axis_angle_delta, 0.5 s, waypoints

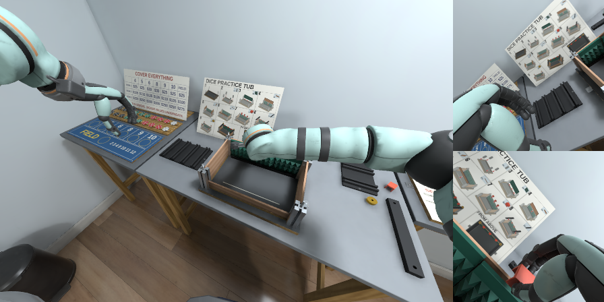R 616 -23 153, 35 -9 -93, 90 -23 36, 17, tips 13 24 104, 21 54 105, 5 55 105. L 430 333 322, 0 0 -100, -100 0 0, 40, tips 13 -13 105, 20 -65 106, 6 -66 106. Base. Camera 170 20 515, 72 17 -67, 20 -98 -3

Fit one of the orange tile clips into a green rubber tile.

right position: 0.3 0.4 -1.0; rotation: -0.20 -0.56 -0.80 1.2; gripper: 0.3; thumb: 0.2 1.6 -0.5; index: -0.2 -0.9 -0.3; middle: 0.0 -0.8 -0.3
left position: 0.0 -0.1 0.0; gripper: 4.1; thumb: 0.0 0.0 0.0; index: 0.0 0.0 0.0
base: 0.0 0.0 0.0
